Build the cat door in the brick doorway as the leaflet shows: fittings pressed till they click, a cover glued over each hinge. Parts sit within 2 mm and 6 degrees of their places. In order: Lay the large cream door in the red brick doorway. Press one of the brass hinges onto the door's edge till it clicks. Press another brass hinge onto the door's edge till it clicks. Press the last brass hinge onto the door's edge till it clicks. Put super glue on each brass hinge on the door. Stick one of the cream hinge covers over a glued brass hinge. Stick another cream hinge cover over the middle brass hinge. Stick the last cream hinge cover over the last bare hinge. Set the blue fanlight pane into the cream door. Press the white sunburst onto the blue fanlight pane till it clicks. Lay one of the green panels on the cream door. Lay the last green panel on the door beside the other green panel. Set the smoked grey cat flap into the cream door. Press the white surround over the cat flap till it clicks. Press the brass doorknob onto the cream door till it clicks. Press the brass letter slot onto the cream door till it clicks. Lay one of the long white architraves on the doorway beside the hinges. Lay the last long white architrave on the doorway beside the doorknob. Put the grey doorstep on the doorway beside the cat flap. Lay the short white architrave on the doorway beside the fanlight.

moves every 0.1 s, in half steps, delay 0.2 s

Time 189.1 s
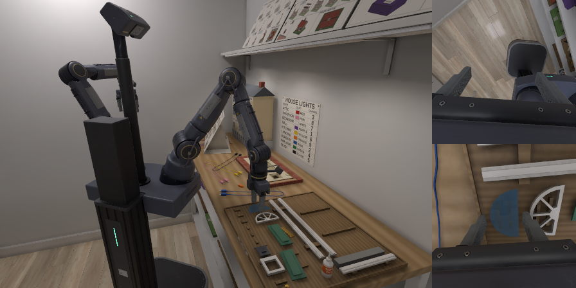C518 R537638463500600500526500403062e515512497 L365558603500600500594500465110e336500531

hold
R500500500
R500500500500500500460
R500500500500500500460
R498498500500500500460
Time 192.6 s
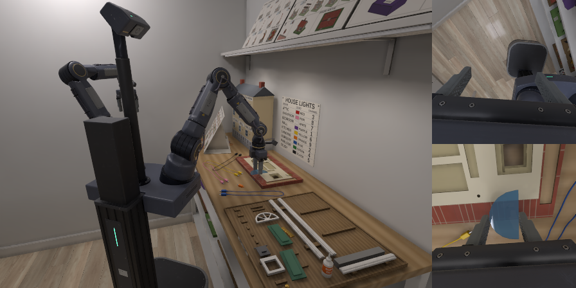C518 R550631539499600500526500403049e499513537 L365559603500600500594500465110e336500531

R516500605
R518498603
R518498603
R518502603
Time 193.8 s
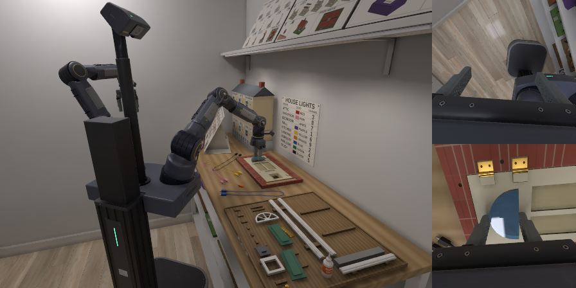C518 R559636591499600500525501403049e500536560 L365559603500600500594500465110e335500530

hold
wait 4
R498502498
R497506496
R499508496
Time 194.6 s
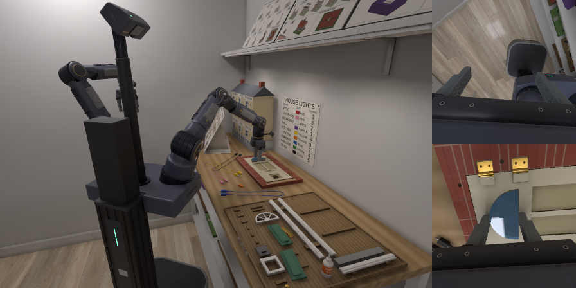C518 R559636591500600500525501403049e500537560 L365559603500600500594500465110e335500530

R500508498
R500504498
R500500498
Re495506507
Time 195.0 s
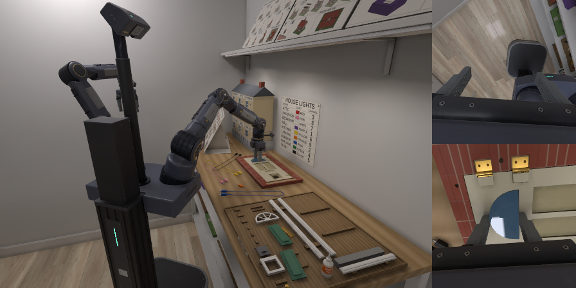C518 R559638590499600500525501403049e500537560 L365559603500600500594500465110e335500530

hold
hold
R498500498500500500510
R500500498500500500507
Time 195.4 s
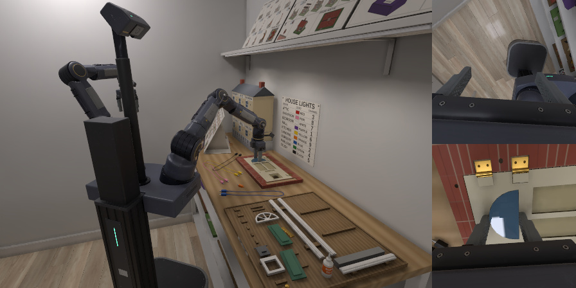C518 R559638590500600500525500403049e499538561 L365559603500600500594500465110e335500530

hold
hold
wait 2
R498490498
R498480498500500500506
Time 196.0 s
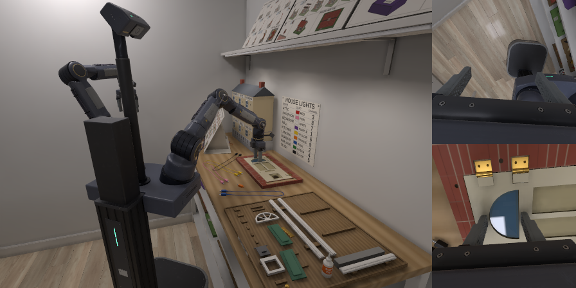C518 R559638590500600500525500403056e499538561 L365559603500600500594500465110e335500531

R500470498
R499466496
R498472484
R496486466
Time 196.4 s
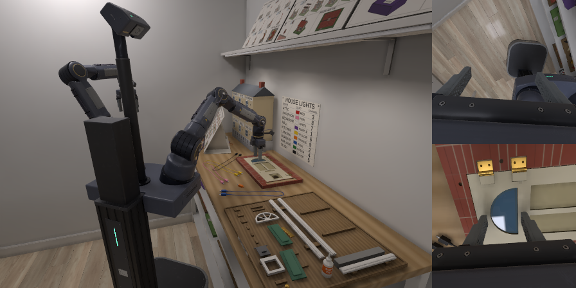C518 R559634590500600500525500403056e499536560 L365559603500600500594500465110e335500531

R492492441
R489496415
R489496399
R488496395
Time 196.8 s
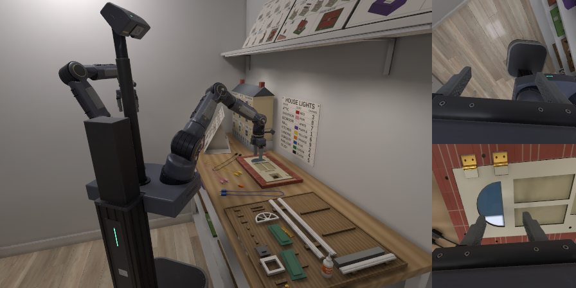C518 R558631581500600500525500403062e498530556 L365559603500600500594500465110e335500530

R486498395e502462457
R486498393e504466457
R486498395
R488496395
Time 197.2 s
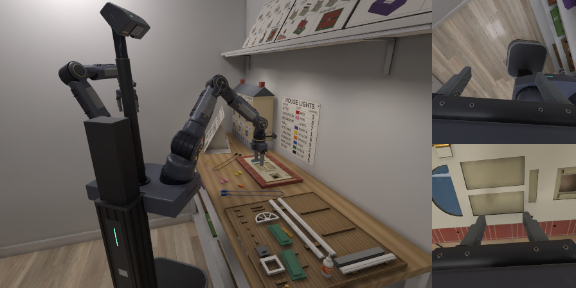C518 R555631555500600501525501403062e499518544 L365559603500600500594500465110e335500531

R488496395
R486498393
R486498393
R486496395
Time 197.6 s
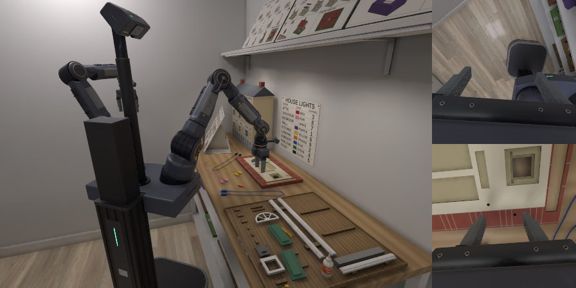C518 R552630535500600501525501403062e501513534 L365559603500600500594500465110e335500531

R486496393e509486448
R488498393
R488498397
R486498393
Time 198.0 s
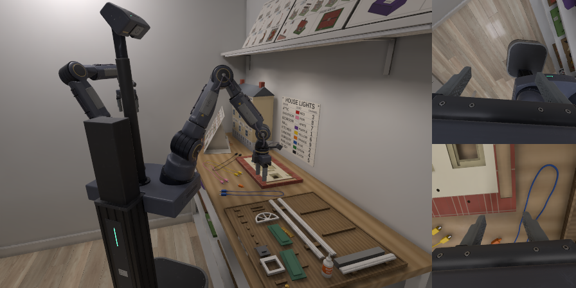C518 R550630512500600501525501403062e503509521 L365559603500600500594500465110e336500531

R486498397
R486496393
R486496395
R486498395
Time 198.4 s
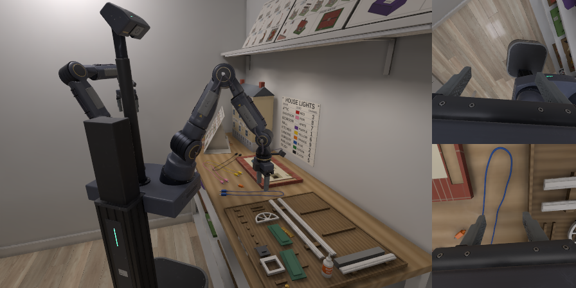C518 R547630488500600501525501403062e506507509 L365558603500600500594500465110e336500531

R488498395
R488498395
R487498399e529520474
R488498409e529520478
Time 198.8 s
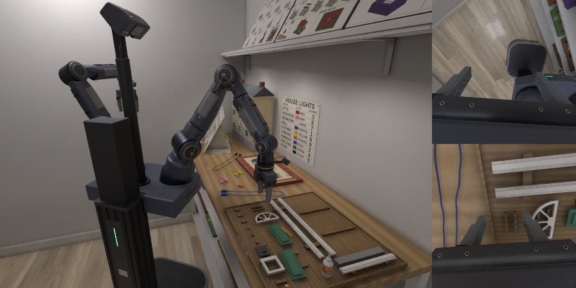C518 R544629465500600501525501403062e509508500 L365558603500600500594500465110e336500531

R491498433
R494498456
R495498480
hold
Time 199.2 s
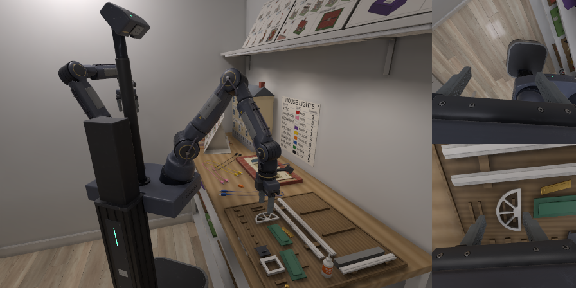C518 R542629448499600501525501403062e515513494 L365558603500600500594500465110e336500531

hold
hold
hold
hold
hold
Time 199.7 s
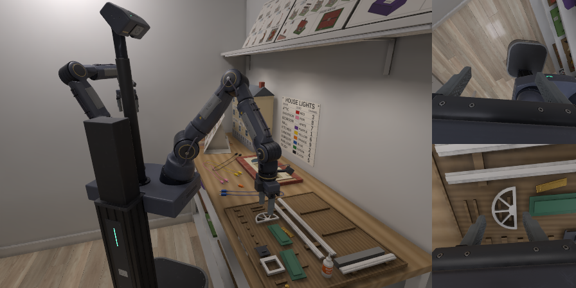C518 R542629446500600500525500403062e516513493 L365558603500600500594500465110e336500531

R500506500
R498516498
R498526498498498498500
R498532498
R498528500500500500500
R498520500
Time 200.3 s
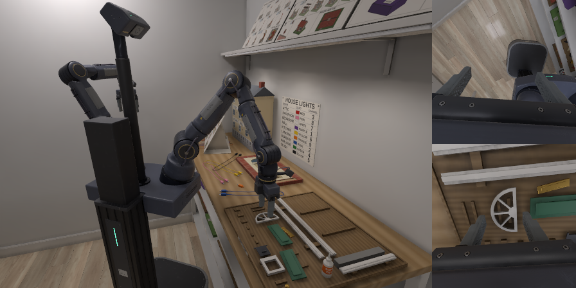C518 R542632446500600500526500403062e518515493 L365558603500600500594500465110e336500531

R498512500
R498506498
hold
hold
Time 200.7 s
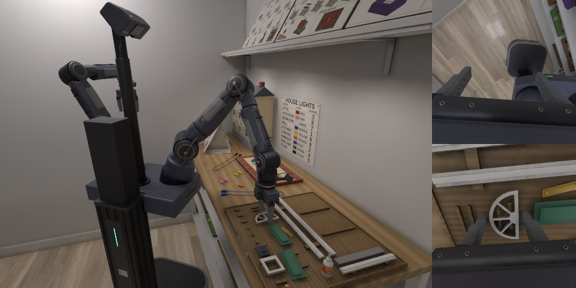C518 R542637446500600500526500403062e521518492 L365558603500600500594500465110e336500531

R498498500500500500460
R498498500500500500460
R498498500500500500460
hold
R498500500500500500460
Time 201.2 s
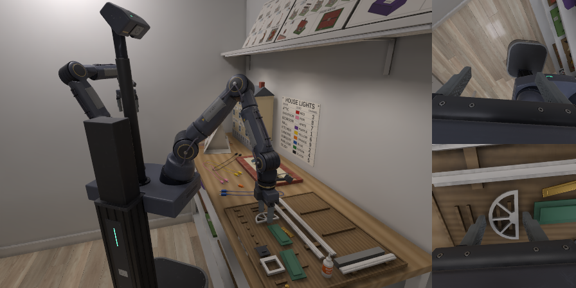C518 R542638446500600500526500403050e521518492 L365558603500600500594500465110e336500531

R500500500500500500490
R500500500500500500490
R498500500500500500490
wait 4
R500490500
R498478500
R498468498
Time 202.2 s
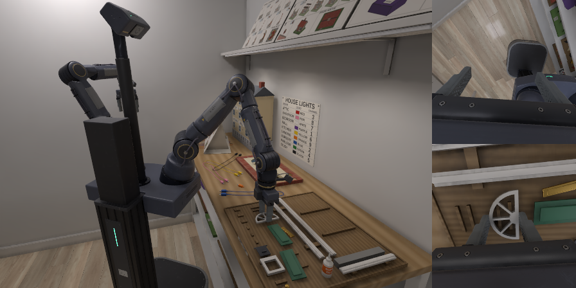C518 R541638446500600500526500403049e521518492 L365558603500600500594500465110e336500531

R498464502
R502474518
R505488540
R507496570
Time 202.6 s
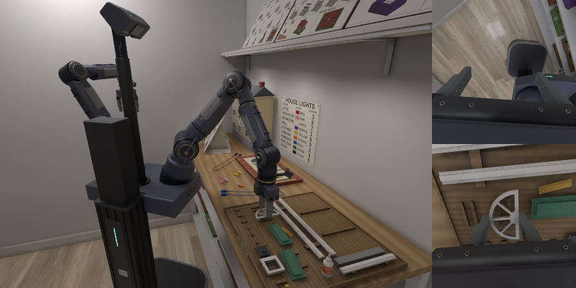C518 R541632446500600499526499403049e517514493 L365558603500600500594500465110e335500531

R511498595
R512498605e473482540
R510498608e475486542
R513500609502500500500e479488541
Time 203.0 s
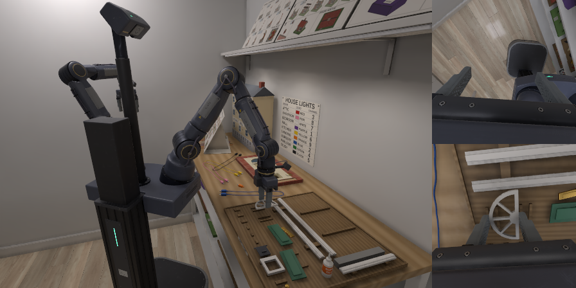C518 R543630461500600499526499403049e512510498 L365558603500600500594500465110e336500531

R513500611
R513500611
R513498609
R513498609
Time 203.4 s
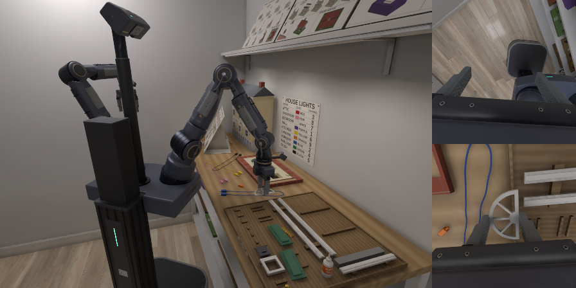C518 R546630485500600500526500403049e507507507 L365558603500600500594500465110e336500531

R512498605
R513498609e484512565
R513500609
R513500611
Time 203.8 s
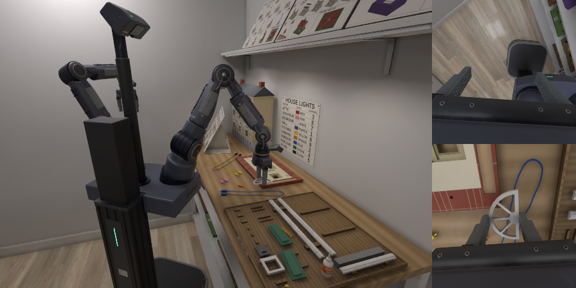C518 R550630512500600500526500403049e503509523 L365558603500600500594500465110e336500531

R513498609
R513498609
R510498608
R512498605
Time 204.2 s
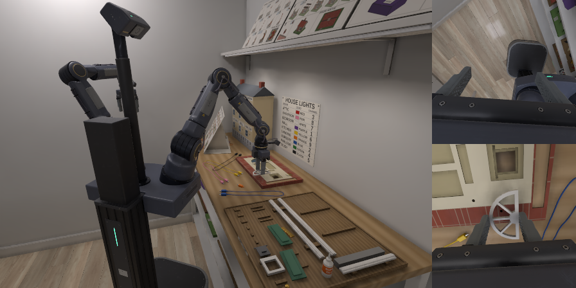C518 R552630534500600499526500403049e501512533 L365559603500600500594500465110e336500531

R512498607e488536558
R513500609
R512500605
R512502605
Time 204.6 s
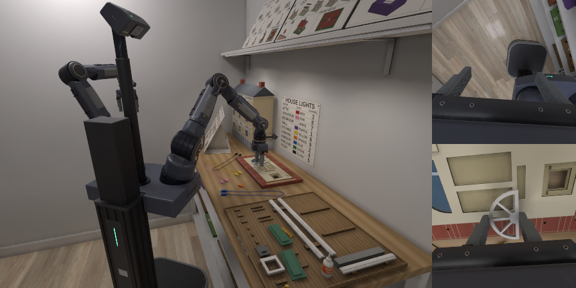C518 R555630558500600500526500403049e498519546 L365558603500600500594500465110e335500531

R512506603
R511514581
R508520559
R504518530
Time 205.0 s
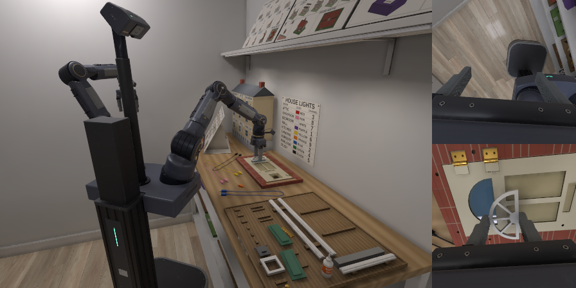C518 R558631582500600499526500403049e498530556 L365559603500600500594500465110e335500531

R501514508
R500506498
hold
hold
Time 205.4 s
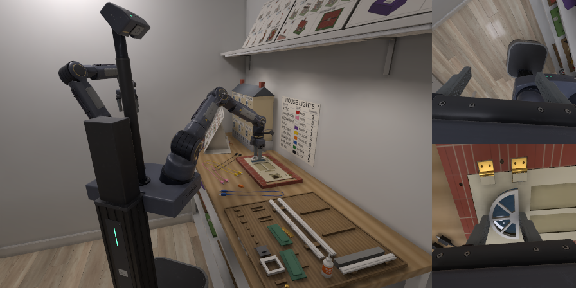C518 R559635590500600500526500403049e499536560 L365559603500600500594500465110e335500530

hold
hold
R499498496
hold
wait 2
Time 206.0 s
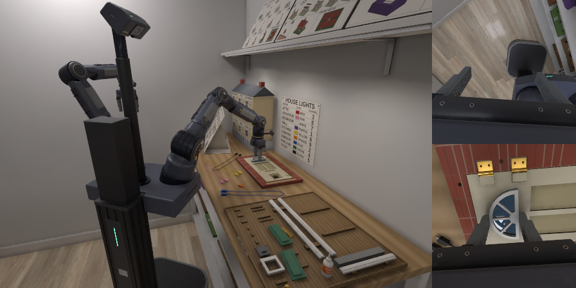C518 R559635590500600500526500403049e499536560 L365559603500600500594500465110e335500530

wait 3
R498502498502502498500
R498506498
R500508500
R500508498
R500508498
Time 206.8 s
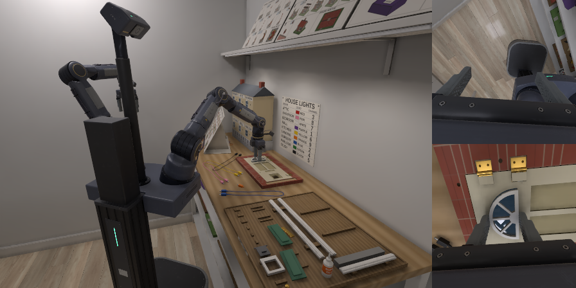C518 R559636590501600501525500403049e499536560 L365559603500600500594500465110e335500530

R498506498
hold
hold
hold
R500504498
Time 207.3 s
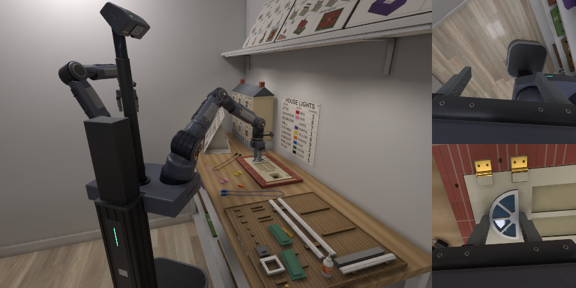C518 R559638590501600501525500403049e499537560 L365559603500600500594500465110e335500531

R500508498e497510508
R500514498
R500520498
R500524498
R500524498
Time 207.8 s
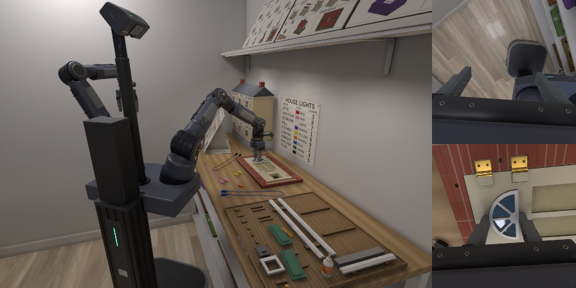C518 R559638590501600501525500403049e499538561 L365559603500600500594500465110e335500531

hold
hold
R500518498
R500512498
R500504498
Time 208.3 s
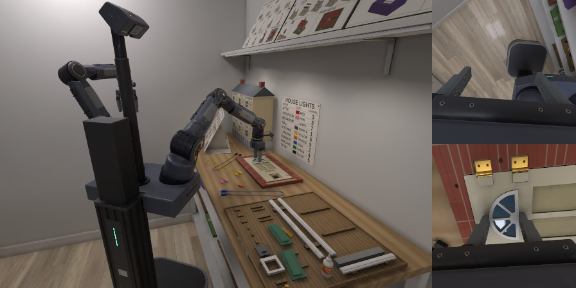C518 R559638590501600501525500403049e499538561 L365559603500600500594500465110e336500531

R500500498
R500498498
hold
hold
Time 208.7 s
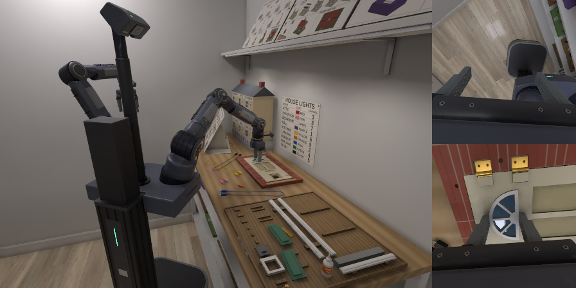C518 R559638590501600501525500403049e499538561 L365559603500600500594500465110e336500531

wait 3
R498498498500500500510
R498498498500500500507
hold
R500498498
hold
hold
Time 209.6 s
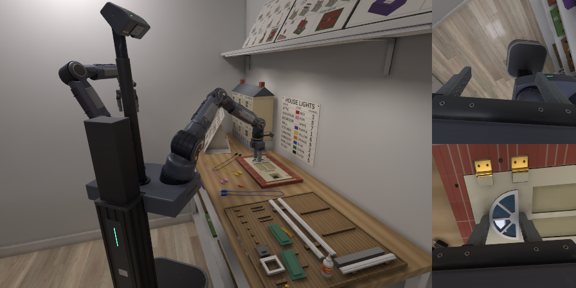C518 R559638590501600501525501403059e499537561 L365558603500600500594500465110e335500530

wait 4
R498490498
R498480498500500500480
R500468498
R499464494
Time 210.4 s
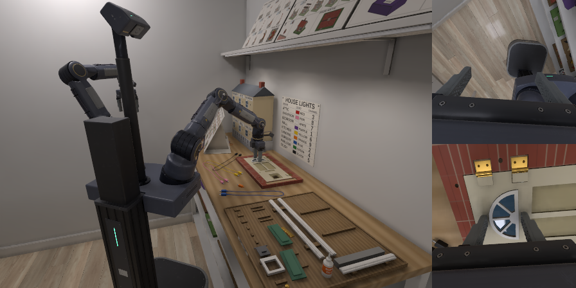C518 R559638590501600501525500403056e498537561 L365559603500600500594500465110e335500530

R497474480500504500500
R497488460500510500500
R497496430502518502500
R496496406502524502500
